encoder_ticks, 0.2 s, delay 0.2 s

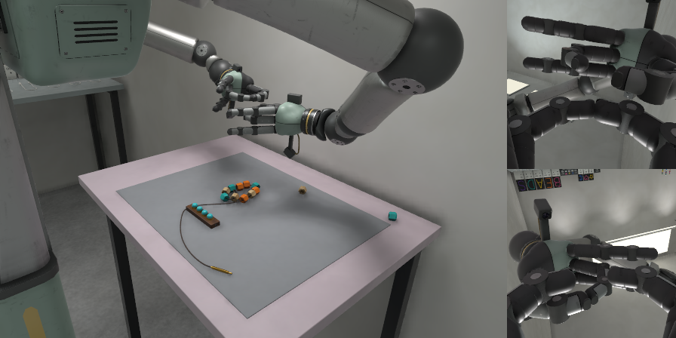R joints 64 43 -105 89 -2 60 -38, 440 -2 225, -33 95 0, -95 -33 1, 26, tips 0 -22 129, 23 101 131, 0 21 131, -23 103 129. L joints 59 45 -86 94 -26 53 -44, 442 -6 256, -32 -94 -8, 95 -31 -8, 0, tips 0 10 128, 23 -90 140, 0 -3 130, -23 -85 142. Torso joints 889. Base. Camera -137 -668 487, 60 67 -43, 75 -66 2
2781,2534,855,3056,2030,2733,1614,26,0,-22,129,23,101,131,0,21,131,-23,103,129,2719,2561,1069,3120,1747,2646,1553,0,0,10,128,23,-90,140,0,-3,130,-23,-85,142,889,0,0,2048

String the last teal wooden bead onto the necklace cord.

2802,2553,837,3051,2019,2749,1598,42,0,-32,129,23,103,128,0,30,130,-23,102,129,2733,2587,1059,3101,1732,2691,1535,9,0,16,129,23,-96,135,0,-14,130,-23,-95,136,890,0,0,2048
